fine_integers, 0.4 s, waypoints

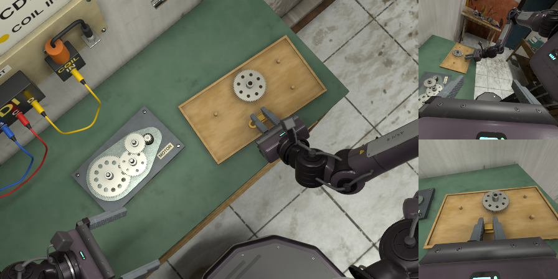R 442 -305 34, 79 -14 -59, -18 -98 0, 19. L 412 77 310, -29 -84 -46, -94 15 32, 110. Camera 313 -8 1366, 13 -13 -98, -70 -72 0
44231,-30456,3427,27203,-2407,13819,1946,41203,7699,30995,15023,-14601,5328,11000

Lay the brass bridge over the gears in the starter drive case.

44280,-30371,4995,27194,-2410,13825,34,41217,7693,30989,15020,-14609,5338,11000
